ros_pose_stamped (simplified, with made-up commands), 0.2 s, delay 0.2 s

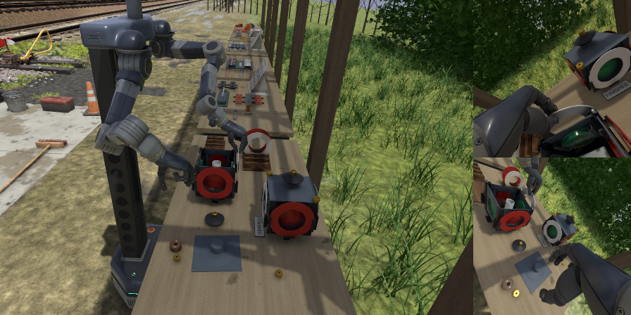R 294 -572 301, 0 0 -100, 87 50 0, 58, tips 15 10 124, 24 83 125, 6 83 125, -10 40 66, -21 39 59. L 484 -192 235, 13 0 -99, -99 -2 -13, 0, tips 15 -41 124, 24 -51 126, 6 -52 124, -10 -43 56, -22 -41 51. Base. Camera 480 -1352 841, 0 87 -48, 100 3 5
right_pose: {position: {x: 0.2943, y: -0.5719, z: 0.3013}, orientation: {x: -0.502, y: -0.865, z: 0.001, w: 0.000}}
right_gripper: {position: 0.0578}
right_thumb: {thumb_x: 0.0147, thumb_y: 0.0103, thumb_z: 0.1242}
right_index: {index_x: 0.0240, index_y: 0.0830, index_z: 0.1254}
right_middle: {middle_x: 0.0062, middle_y: 0.0831, middle_z: 0.1251}
right_ring: {ring_x: -0.0100, ring_y: 0.0404, ring_z: 0.0658}
right_little: {little_x: -0.0213, little_y: 0.0389, little_z: 0.0593}
left_pose: {position: {x: 0.4842, y: -0.1920, z: 0.2350}, orientation: {x: -0.714, y: 0.698, z: -0.047, w: 0.044}}
left_gripper: {position: 0.0000}
left_thumb: {thumb_x: 0.0150, thumb_y: -0.0410, thumb_z: 0.1235}
left_index: {index_x: 0.0238, index_y: -0.0514, index_z: 0.1257}
left_middle: {middle_x: 0.0063, middle_y: -0.0521, middle_z: 0.1244}
left_ring: {ring_x: -0.0097, ring_y: -0.0431, ring_z: 0.0556}
left_little: {little_x: -0.0219, little_y: -0.0414, little_z: 0.0507}
base: {forward: 0.0000, left: 0.0000, turn_left: 0.000}

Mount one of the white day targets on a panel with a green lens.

right_pose: {position: {x: 0.2942, y: -0.5717, z: 0.3015}, orientation: {x: -0.502, y: -0.865, z: 0.001, w: 0.000}}
right_gripper: {position: 0.0572}
right_thumb: {thumb_x: 0.0147, thumb_y: 0.0104, thumb_z: 0.1243}
right_index: {index_x: 0.0240, index_y: 0.0831, index_z: 0.1254}
right_ring: {ring_x: -0.0100, ring_y: 0.0402, ring_z: 0.0655}
right_little: {little_x: -0.0210, little_y: 0.0389, little_z: 0.0595}
left_pose: {position: {x: 0.4845, y: -0.1917, z: 0.2298}, orientation: {x: -0.714, y: 0.698, z: -0.047, w: 0.044}}
left_gripper: {position: 0.0005}
left_thumb: {thumb_x: 0.0252, thumb_y: -0.0928, thumb_z: 0.0818}
left_index: {index_x: 0.0140, index_y: -0.0184, index_z: 0.1037}
left_middle: {middle_x: 0.0033, middle_y: -0.0262, middle_z: 0.1054}
left_ring: {ring_x: -0.0098, ring_y: -0.0433, ring_z: 0.0555}
left_little: {little_x: -0.0214, little_y: -0.0410, little_z: 0.0515}
base: {forward: 0.0000, left: 0.0001, turn_left: 0.000}
